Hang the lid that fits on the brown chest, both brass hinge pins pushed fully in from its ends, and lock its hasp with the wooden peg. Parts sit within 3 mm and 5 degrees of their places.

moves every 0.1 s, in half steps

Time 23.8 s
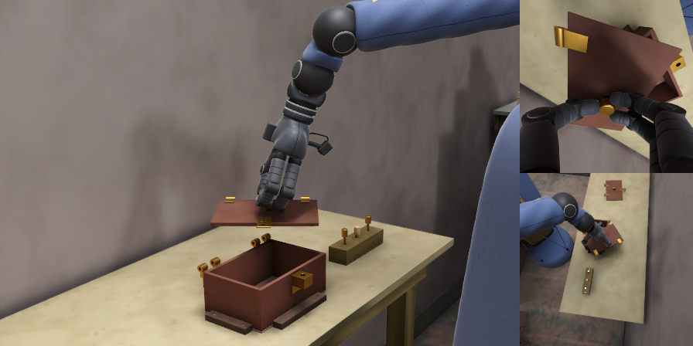C516 R500604556464593495515500401013t500480658i515515659m485516660e639505552

R524504477498422500500e487488493
R520506476498422500500e471480485
R516508475498422498500
R513512472497424497500
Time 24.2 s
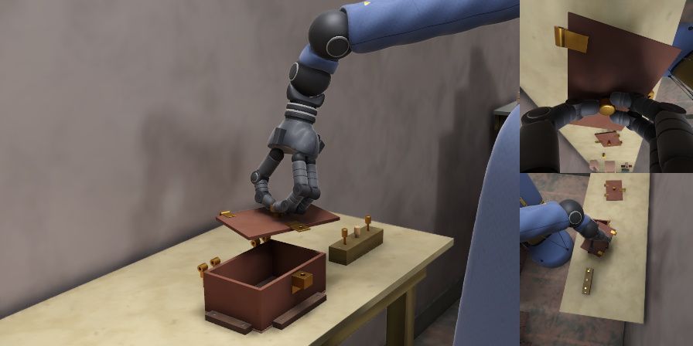C516 R506606550476593473572498431013t500480658i515515659m485516660e634501549

R504518466498442498500
R495522466498464500500
R495514476498484500500
R498504491
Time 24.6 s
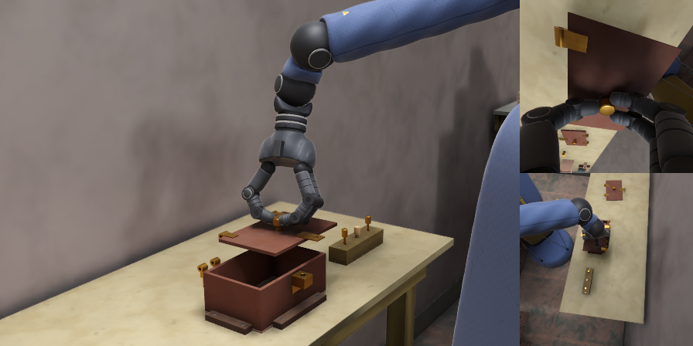C516 R506610544486593465590497456013t500480658i515515659m485516660e626498546

hold
hold
hold
hold
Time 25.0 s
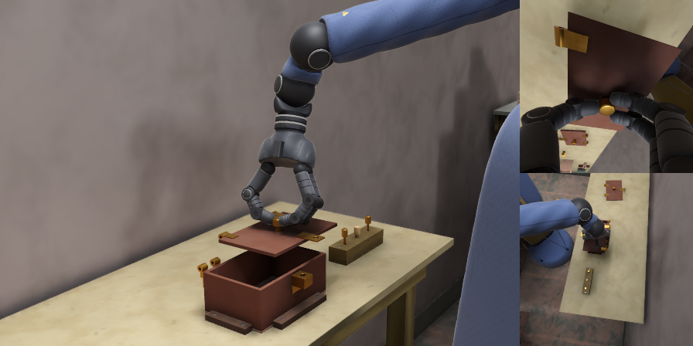C516 R506610544486593465590497456013t500480658i515515659m485516660e625498546

hold
hold
R487506475502500500500
R476516451
R471522440502500498500
